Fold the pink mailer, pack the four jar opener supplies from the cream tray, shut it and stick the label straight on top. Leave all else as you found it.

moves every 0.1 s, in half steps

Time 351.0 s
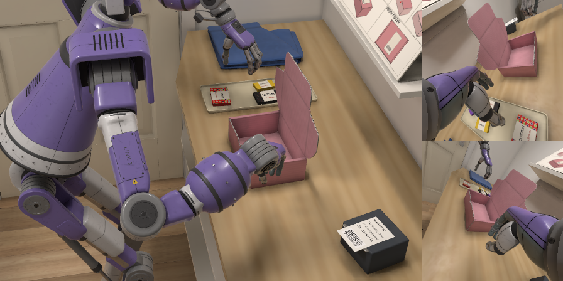C538 R538789579506599516534483593015t515532624i521562625m504562625r487563622e467761511 L524784701500600500418500558078t515500624i521407626m504407625r487406621e435736740

hold
hold
hold
L493514507500486500500t500499500r500503500
L483528512500472500500t500493500i500503500m500502500
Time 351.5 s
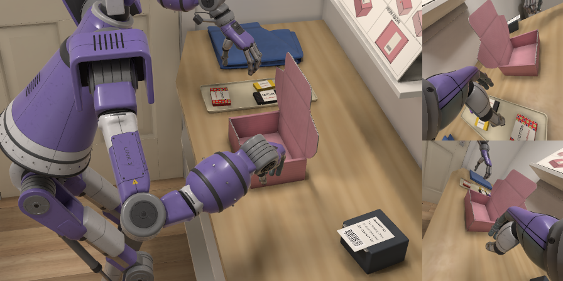C538 R538789579506599516534483593015t515532625i521562625m504562625r487563622e467761511 L524785701500600500416500554078t515500624i521407626m504407625r487407621e434735740

L478534515500468500500t500498500i500502500
L479532514500468500500t500495500i500503500m500502500
L479532514500468500500t500501500i500501500m500502500
L479532514500468500500m500501500
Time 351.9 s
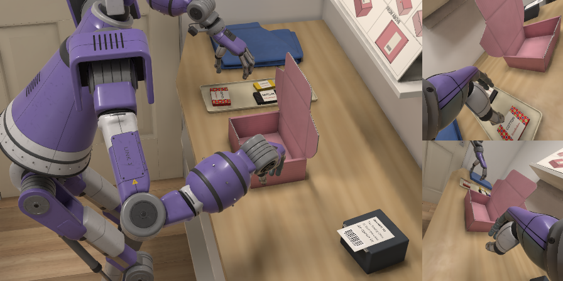C538 R537789579506599516534483593015t515532625i521562625m504562625r487563622e467761511 L518793705500600500405500530071t515495625i521410626m504409625r487409621e429731741

L481532514500468500500
L481532514500468500500
L479532514500468500500
L479532512500468500500
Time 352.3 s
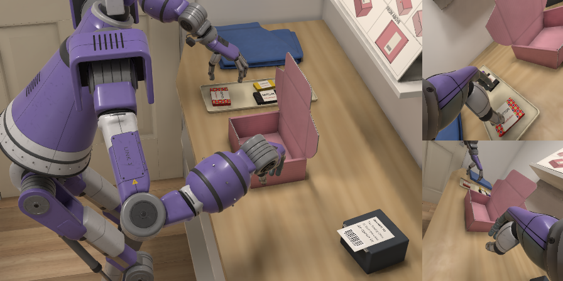C538 R537789579506599516534483593015t515532625i521562625m504562625r487563622e467761511 L514800708500600500400500507072t515496625i521410626m504410625r487409621e426729741

L479530512500468500500
L481528512500470500500
L489520507500480500500
hold
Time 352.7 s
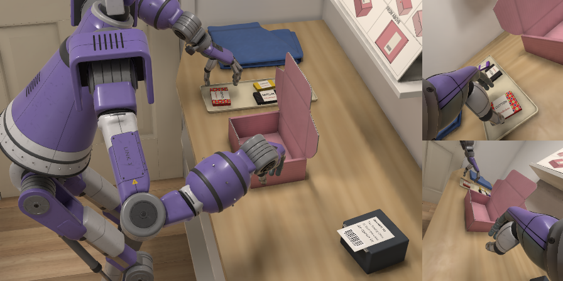C538 R537789579506599516534483593015t515532625i521562625m504562625r487563622e467761511 L511805710500600500401500489072t515497625i521410626m504410625r487409621e423732741

hold
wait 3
L498500500
hold
hold
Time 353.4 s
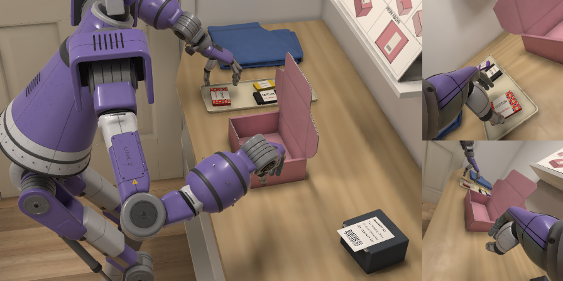C538 R537789579506599516534483593015t515532625i521562625m504562625r487563622e467761511 L511805710500600500401500489072t515497625i521410626m504410625r487409621e423731741

hold
L498524498t500498500i500501500m500501500r500502500
L498546498500498500500t500493500i500504500m500502500
L498550498t500498500i500501500m500501500
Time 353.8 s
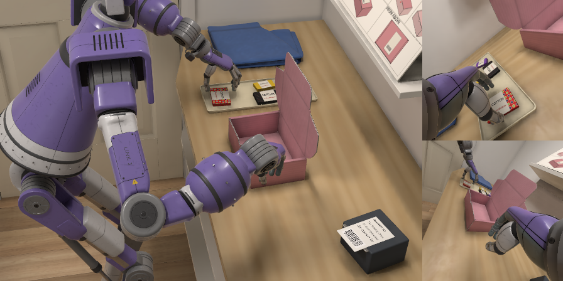C538 R537789579506599516534483593015t515532625i521562625m504562625r487563622e467761511 L511811710500600500401500488066t515493625i521412625m504411625r487411621e423736739

L500540500t500492500i500505500m500504500
L500534500t500502500i500499500m500501500
L500526500t500503500
L498516500
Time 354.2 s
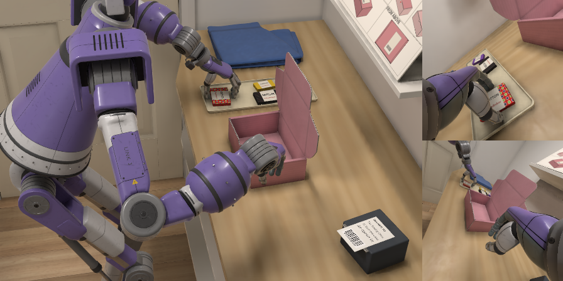C538 R537789579506599516534483593015t515532625i521562625m504562625r487563622e467761511 L511818710500600500401500488066t515493625i521412626m504412625r487411621e422742737

L500506500
Lm500499500
Lt500498500i500502500m500503500r500503500
Lt500492500i500508500m500508500r500509500
Lt500489500i500511500m500512500r500512500
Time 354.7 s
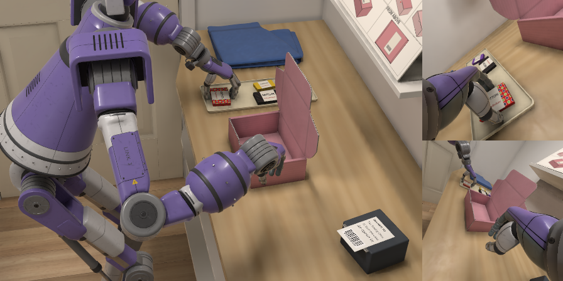C538 R537789579506599516534483593015t515532625i521562625m504562625r487563622e467761511 L511818710500600500401500488059t515491625i521417626m504418625r487417621e422742737

Lt500489500i500510500m500506500r500506500
Lt500501500i500505500m500499500r500505500
Lt500497500i500501500m500501500r500501500
Lt501489499i500504499m500503499
Lt501481498i500507499m500505499r500501500
L498502500i500508499m500505499r500502500
